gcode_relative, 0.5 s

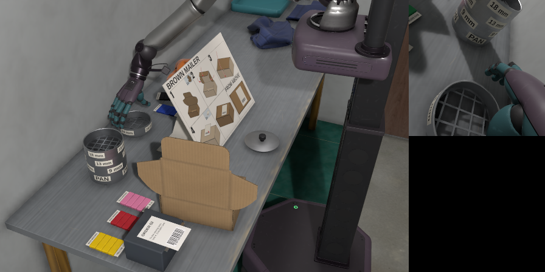R 662 136 48, 0 0 -100, 25 97 0, 96, tips 15 -33 109, 22 127 109, 4 128 111, -12 128 108, -30 123 86. Base. Camera 35 1350 956, 24 -77 -59, -96 -29 -1

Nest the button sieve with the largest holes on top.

G91 G1 X0.0 Y0.5 Z-10.4
